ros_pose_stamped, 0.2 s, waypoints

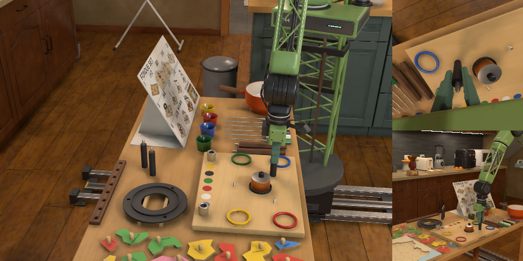R 922 153 76, 0 0 -100, 95 30 0, 19. Base. Camera 2158 504 885, -78 -39 -49, -45 89 0
pose: {position: {x: 0.9218, y: 0.1529, z: 0.0756}, orientation: {x: 0.592, y: 0.806, z: -0.001, w: 0.001}}
gripper: {position: 0.0188}
base: {forward: 0.0000, left: 0.0000, turn_left: 0.000}

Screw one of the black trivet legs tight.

pose: {position: {x: 0.9204, y: 0.1526, z: 0.0756}, orientation: {x: 0.726, y: 0.688, z: -0.001, w: 0.001}}
gripper: {position: 0.0099}
base: {forward: 0.0000, left: -0.0001, turn_left: -0.001}
